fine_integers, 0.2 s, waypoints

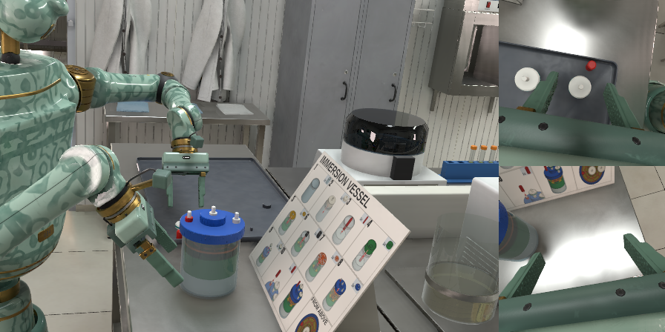R 557 -235 1042, 57 30 -76, 47 -88 0, 110. L 413 192 964, 25 -46 -85, -88 -47 0, 64. Base. Camera 900 -1082 1522, -24 92 -31, 96 28 9
55651,-23502,104169,-27199,-6817,-9933,11000,41331,19238,96393,23898,-14292,6789,6389,0,0,0

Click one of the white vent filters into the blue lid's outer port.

55655,-23505,104160,-27163,-6873,-9951,11000,41104,19023,91797,23911,-14273,6770,5769,39,-14,-5
